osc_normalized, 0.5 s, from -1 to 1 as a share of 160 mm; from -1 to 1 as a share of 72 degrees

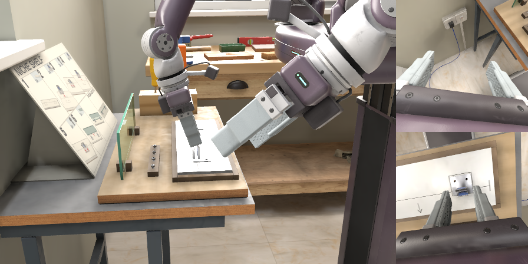R 375 66 875, -31 1 -95, 2 100 1, 40. L 341 452 1016, 67 -25 -69, -55 -80 -24, 94. Base. Camera 435 901 1190, -8 -94 -34, -100 9 -1

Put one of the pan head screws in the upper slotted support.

[0.471, 0.150, -0.101, -0.011, -0.216, -0.005, 0.53, 0.000, 0.000, 0.000, 0.000, 0.000, 0.000, -1.00, 0.000, 0.000, 0.000]
